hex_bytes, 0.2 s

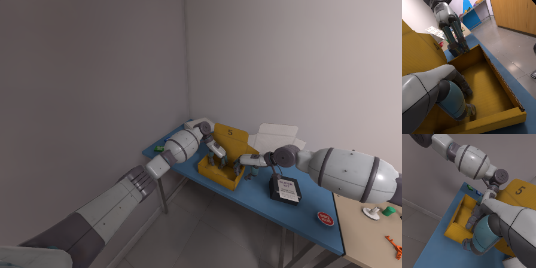R 218 576 501, -11 99 11, -78 -16 60, 27, tips 21 34 153, 30 82 155, 6 80 152. L 99 644 639, -1 100 0, -91 -1 42, 26, tips 21 -35 153, 30 -81 154, 6 -82 154. Base. Head 15 33. Camera 1547, 0 54 84, 100 0 0

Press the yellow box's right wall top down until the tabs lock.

800803805800800800BFB800800800800800800803817811800800800800800800C71800800800800800800800800800800800800800800
